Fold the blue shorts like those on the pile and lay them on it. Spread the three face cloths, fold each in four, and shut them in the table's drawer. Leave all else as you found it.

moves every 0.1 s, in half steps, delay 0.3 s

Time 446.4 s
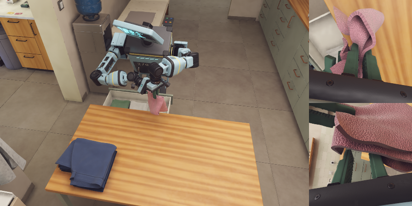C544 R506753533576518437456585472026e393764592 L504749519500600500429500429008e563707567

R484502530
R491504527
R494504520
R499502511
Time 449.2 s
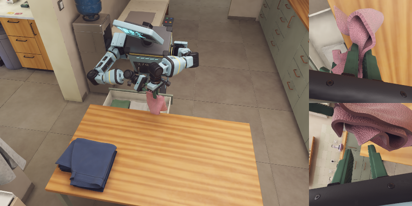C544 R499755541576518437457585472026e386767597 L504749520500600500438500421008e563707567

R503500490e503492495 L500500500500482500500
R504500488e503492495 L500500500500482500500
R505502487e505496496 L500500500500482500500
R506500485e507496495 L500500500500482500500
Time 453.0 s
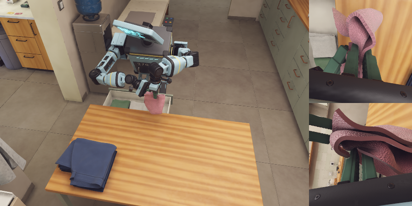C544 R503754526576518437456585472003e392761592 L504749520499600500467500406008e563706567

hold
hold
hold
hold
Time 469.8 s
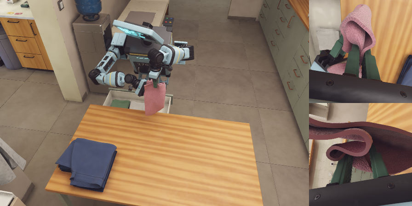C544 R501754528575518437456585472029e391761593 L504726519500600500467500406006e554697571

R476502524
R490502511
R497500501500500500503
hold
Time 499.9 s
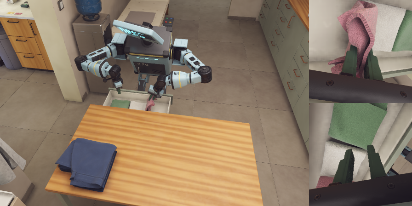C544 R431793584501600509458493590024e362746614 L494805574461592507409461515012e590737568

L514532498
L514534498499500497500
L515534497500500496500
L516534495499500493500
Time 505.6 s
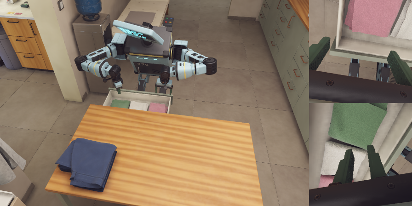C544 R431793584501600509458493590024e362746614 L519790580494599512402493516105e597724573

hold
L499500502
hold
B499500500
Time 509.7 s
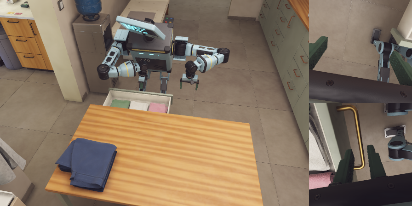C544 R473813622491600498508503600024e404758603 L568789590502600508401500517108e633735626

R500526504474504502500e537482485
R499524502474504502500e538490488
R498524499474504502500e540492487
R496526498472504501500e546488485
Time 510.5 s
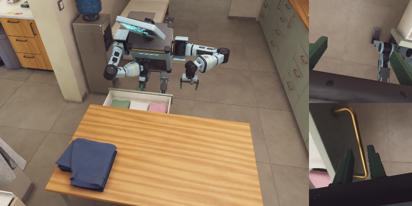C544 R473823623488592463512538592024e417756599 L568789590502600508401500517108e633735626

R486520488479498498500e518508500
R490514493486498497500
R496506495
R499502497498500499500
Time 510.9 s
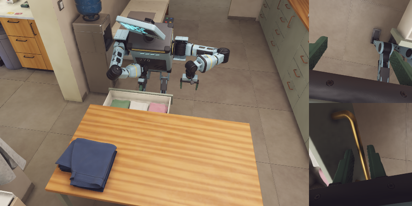C544 R470828621489584446513555583024e425756598 L568789590502600508401500517108e633735626

hold
hold
R499500502500500500476
hold
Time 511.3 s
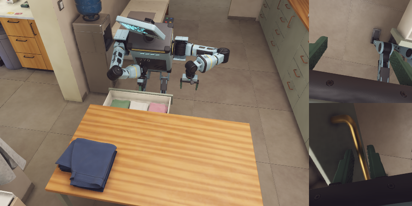C544 R469829620491581442513559580024e426757598 L568789590502600508401500517108e633735626

hold
hold
hold
R500500500500502500500
hold
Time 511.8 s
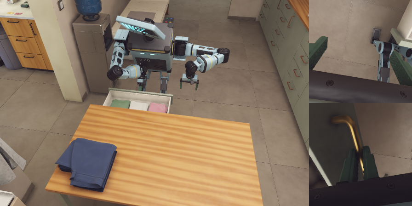C544 R469829620491581442513559580009e426757598 L568789590502600508401500517108e633735626

hold
R499500493
R498500483
R496500469
R493500456
R493500453
R493500453
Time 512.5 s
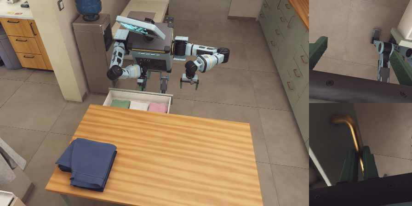C544 R469829619491581443513558580009e425756598 L568789590502600508401500517108e633735626

R493500453
R493500453
R493500452
R493500453e484476501
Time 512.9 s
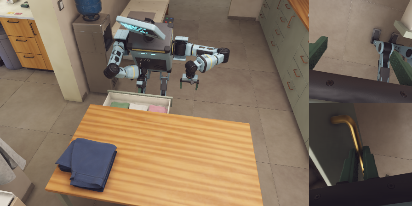C544 R468829612491582443512558581009e420751598 L568789590502600508401500517108e633735626

R493500453
R493498452
R493498452
R493498452
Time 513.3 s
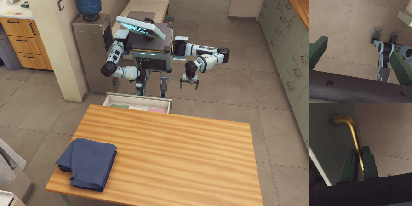C544 R467829604491582443512558581009e415747598 L568788590502600508401500517108e633735626

R493498453
R493498452
R493498452
R493498452
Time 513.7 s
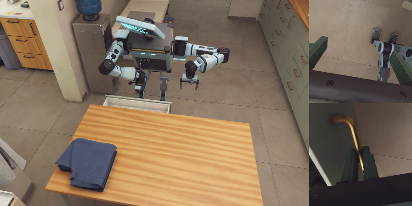C544 R466829597491582443512558581009e412743599 L568789590502600508401500517108e633735626

R493498453e495486502
R493498452
R493498452
R493498452
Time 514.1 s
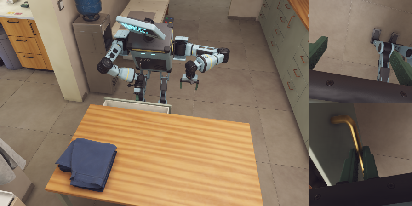C544 R464830589491582443512558581009e408741600 L568789590502600508401500517108e633735626

R493498452
R495498453
R495498453
R493496452e497490501
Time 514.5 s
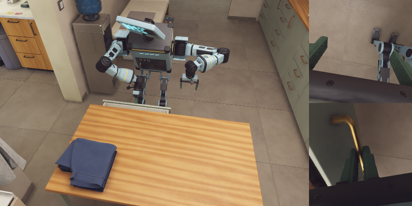C544 R463830581491582443512558581009e407739600 L568788590502600508401500517108e633735626

R493496452e497490501
R495496453e497494501
R495496453e500496500
R495496453e500496500
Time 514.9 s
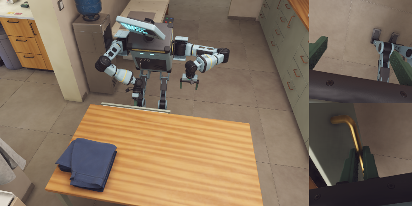C544 R461830573491582443512558581009e406737601 L568789590502600508401500517108e633735626

R495496453e500498500
R494496454e500498500
R496496460
R497496467
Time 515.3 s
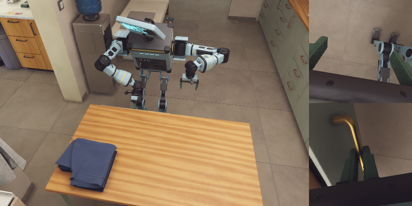C544 R460830565490582443512558581009e405736601 L568788590502600508401500517108e633735626

hold
hold
hold
R500496487
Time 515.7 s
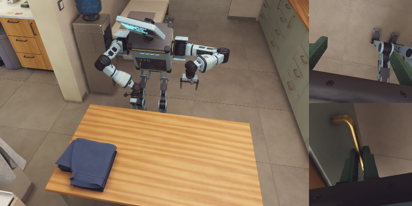C544 R459830559490582443512558581009e405736601 L568789590502600508401500517108e633735626

R501496485
R500496482
R500496482
R499496479
R499496479
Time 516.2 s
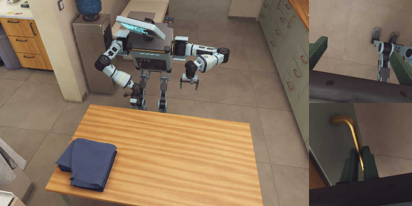C544 R459830558490582443512558581009e405736601 L568789590502600508401500517108e633735626

R499496479
R500496482
R500496482
R499496479
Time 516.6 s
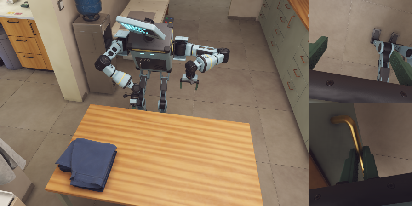C544 R459830556490582443512558581009e406736601 L568789590502600508401500517108e633735626

hold
hold
R501496489
R502496496
R503496499
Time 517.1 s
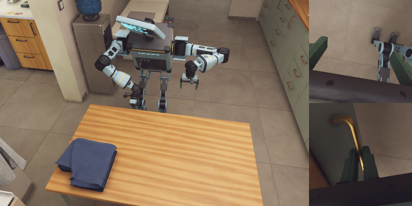C544 R459830556490582443512557581009e406736601 L568788590502600508401500517108e633735626

L500500500
hold
hold
R503496499498502499514
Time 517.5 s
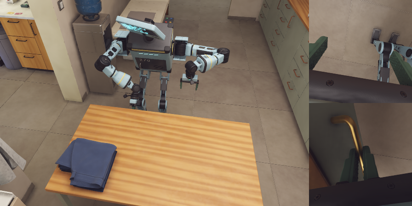C544 R459830556490581443512558580009e405736601 L568789590502600508401500517108e633735626

hold
hold
hold
hold
hold
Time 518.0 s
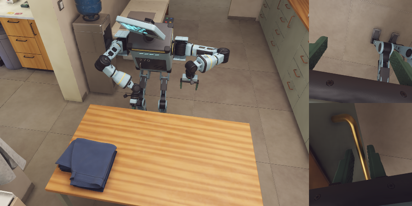C544 R459829556490581442513559580023e405736601 L568789590502600508401500517108e633735626

R502490505
R503478513
R502466521e498470504
R504462531503500499508
R505464539506498501500
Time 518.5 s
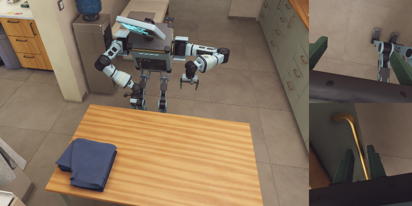C544 R459828557490581442513559580023e405736601 L568789590502600508401500517108e633735626

R503468542511496501509
R501468546513496500500
R498470546516496499513
R496470543516496499500e488462514
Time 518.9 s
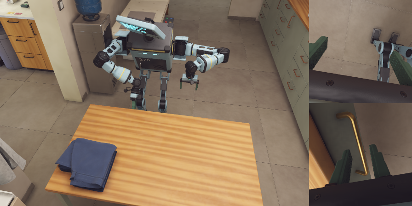C544 R460820564491583444512556582038e404729602 L568789590502600508401500517108e633735626

R495468540518494500512
R491466540519494498500
R484466539519494498513
R480468539519494498500
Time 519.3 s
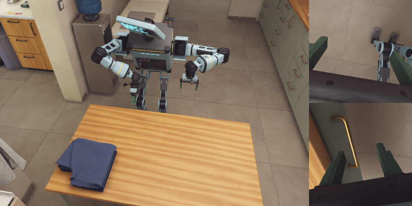C544 R459813574492588454510547588060e400722605 L568789590502600508401500517108e633735626

R479466536519494498512
R473466535518494500500
R469464534518494500513
R465464534519494498500
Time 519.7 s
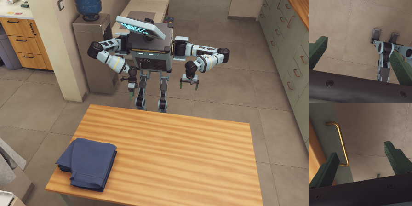C544 R456805582496594467506534594085e394715610 L568789590502600508401500517108e633735626

R464466531518494500506e449504537
R468470522515494501500
R477480515512496499500
R487488507
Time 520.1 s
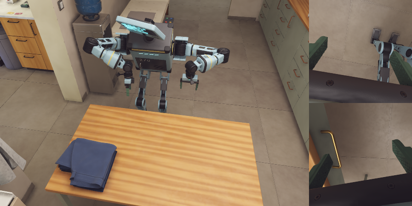C544 R449797590497598480502521598109e385710618 L568789590502600508401500517108e633735626

hold
hold
hold
hold
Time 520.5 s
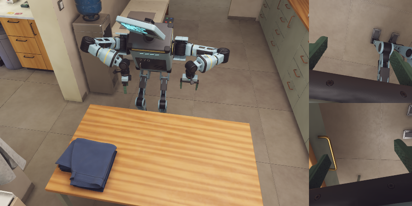C544 R445793593498599486499514599110e378711624 L568789590502600508401500517108e633735626

hold
hold
R499502497
hold
R500500500
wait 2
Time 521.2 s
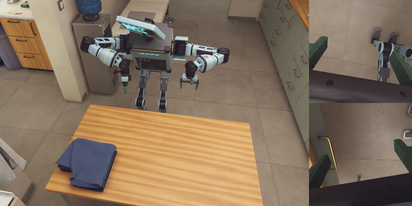C544 R445794592498599486499514599110e378711624 L568789590502600508401500517108e633735626

hold
hold
hold
hold
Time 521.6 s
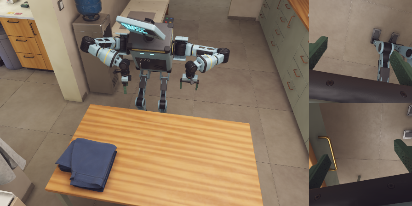C544 R445794592498599486499514599110e378711624 L568789590502600508401500517108e633735626

hold
hold
hold
hold
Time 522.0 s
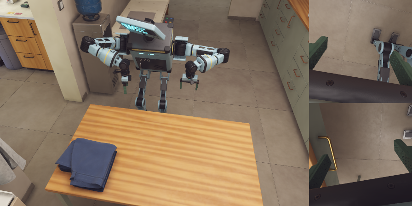C544 R445793592498599486499514599110e378711624 L568789590502600508401500517108e633735626

done
